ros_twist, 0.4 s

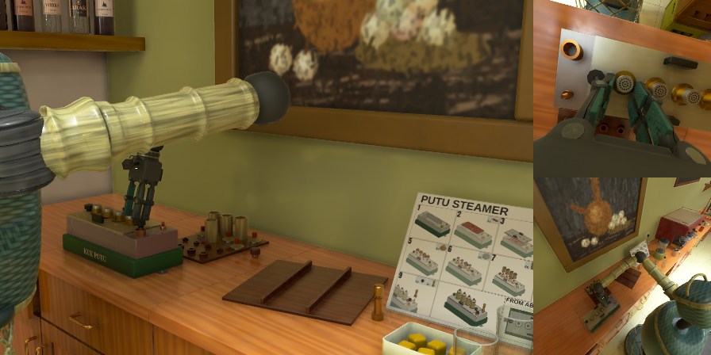R 565 168 139, -27 1 -96, 6 100 -1, 33. Base. Camera -324 -1175 536, 71 68 -19, 69 -72 1

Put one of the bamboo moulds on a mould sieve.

twist: {linear: {x: 0.011, y: -0.001, z: 0.029}, angular: {x: 0.00, y: 0.00, z: -0.02}}
gripper: {position: 0.033}
cmd_vel: {linear: {x: 0.000, y: 0.000}, angular: {z: 0.000}}
